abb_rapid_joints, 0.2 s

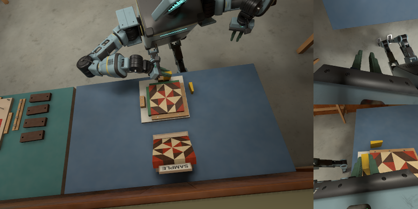R joints 115 64 -68 133 108 -53 158, 411 -111 134, 13 76 -63, 99 -7 12, 19. L joints 142 75 -74 132 118 -110 -147, 336 322 168, 0 -1 -100, -51 -86 1, 21. Torso joints 314. Base. Camera 921 -252 937, -39 3 -92, 28 96 -9
T_ROB_R: MoveAbsJ [114.9,63.7,-68.2,133.0,107.8,-53.2,157.7], vmax, fine, tool0;
T_ROB_R: g_MoveTo 18.8;
T_ROB_L: MoveAbsJ [142.3,74.6,-74.3,132.2,118.2,-110.4,-147.1], vmax, fine, tool0;
T_ROB_L: g_MoveTo 21.2;
Set_torso [313.9];
Set_base [0.0,0.0,0.0];

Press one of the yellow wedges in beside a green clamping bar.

T_ROB_R: MoveAbsJ [108.4,73.1,-66.0,138.7,108.8,-42.4,155.4], vmax, fine, tool0;
T_ROB_R: g_MoveTo 0.0;
T_ROB_L: MoveAbsJ [142.1,74.7,-74.5,132.3,118.0,-110.3,-147.3], vmax, fine, tool0;
Set_torso [314.9];
Set_base [0.1,-0.1,0.0];
